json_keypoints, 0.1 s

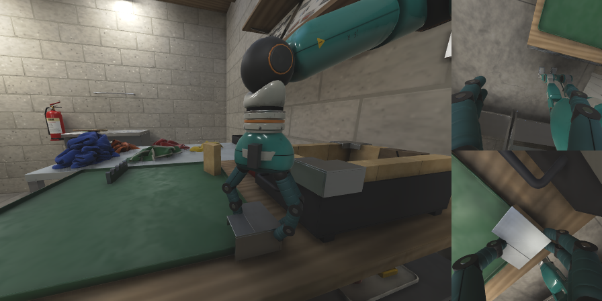R 367 -190 43, -1 1 -100, -82 -57 0, 56, tips 0 -38 145, 12 35 146, -12 35 146. L 301 364 303, 0 0 -100, 0 -100 0, 126, tips 0 75 145, 12 -74 147, -12 -74 147. Base. Head -26 12. Camera 188 -41 207, 88 -43 -20, -43 -90 0
{"right": {"points": [368.2, -190.7, 162.8, 398.1, -168.1, 42.7, 335.8, -211.2, 43.0], "thumb": [0.0, -38.1, 144.9], "index": [11.5, 34.7, 146.1], "middle": [-11.5, 34.5, 146.5]}, "left": {"points": [301.5, 364.2, 423.1, 301.2, 291.0, 303.2, 300.9, 437.1, 303.0], "thumb": [0.0, 75.1, 145.4], "index": [11.5, -74.1, 146.5], "middle": [-11.5, -74.1, 146.5]}, "base": [0.0, 0.0, 0.000], "head": [-0.449, 0.202]}

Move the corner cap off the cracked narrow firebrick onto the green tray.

{"right": {"points": [367.7, -190.9, 163.5, 392.5, -172.0, 43.5, 341.3, -207.4, 43.5], "thumb": [0.0, -34.2, 144.9], "index": [11.5, 31.7, 146.1], "middle": [-11.5, 31.5, 146.5]}, "left": {"points": [301.2, 364.3, 423.3, 300.9, 291.1, 303.4, 300.6, 437.2, 303.2]}, "base": [-0.2, -0.1, 0.000], "head": [-0.447, 0.201]}
